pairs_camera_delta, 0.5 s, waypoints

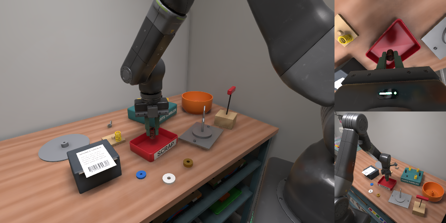R -54 72 644, 0 91 42, 98 -7 17, 20. Base. Camera 402, 0 -91 -42

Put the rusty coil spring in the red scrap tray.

position x=-2 y=+36 z=+11 rotation rx=+0.1 ry=-0.1 rz=+0.1 grip=-20 | base forward=+0 left=+0 turn_left=+0.0
